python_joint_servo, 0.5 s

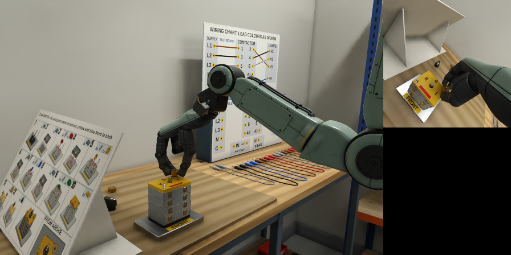R joints -29 -2 119 6 -80 -9, 462 260 142, 0 0 -100, 78 63 0, 17, tips 19 39 148, 30 75 150, 8 74 149, -13 49 69. Torso joints 796. Base. Camera -262 517 399, 91 -37 -19, -38 -93 2
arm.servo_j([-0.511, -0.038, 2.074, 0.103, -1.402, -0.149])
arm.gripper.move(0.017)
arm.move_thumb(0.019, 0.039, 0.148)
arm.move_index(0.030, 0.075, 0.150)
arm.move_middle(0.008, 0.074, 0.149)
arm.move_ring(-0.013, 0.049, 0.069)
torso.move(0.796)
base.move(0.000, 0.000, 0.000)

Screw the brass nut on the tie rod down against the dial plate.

arm.servo_j([-0.748, -0.009, 2.045, -0.415, -1.533, 0.640])
arm.gripper.move(0.002)
arm.move_thumb(0.022, 0.053, 0.144)
arm.move_index(0.029, 0.070, 0.148)
arm.move_middle(0.008, 0.070, 0.147)
arm.move_ring(-0.013, 0.052, 0.068)
